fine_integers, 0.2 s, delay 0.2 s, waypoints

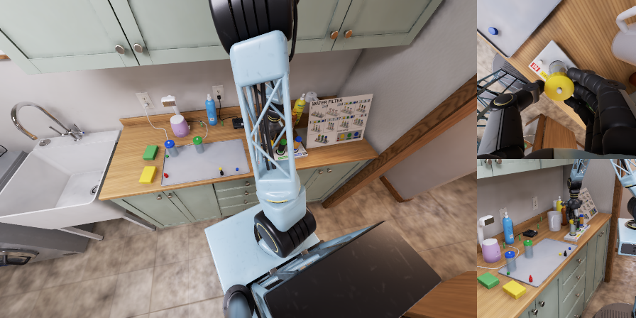R 487 -233 1044, 0 -1 -100, 53 -85 1, 50, tips 0 -33 176, 30 28 177, 0 41 179, -30 27 176. Camera 6 173 1732, 53 -24 -81, -41 -91 0
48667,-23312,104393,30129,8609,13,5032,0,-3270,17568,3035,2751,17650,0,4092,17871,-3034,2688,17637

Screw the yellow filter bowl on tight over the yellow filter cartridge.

48993,-23187,104472,31065,-4037,-23,3535,0,-2276,17265,3034,2512,17657,0,2305,17571,-3034,2379,17584
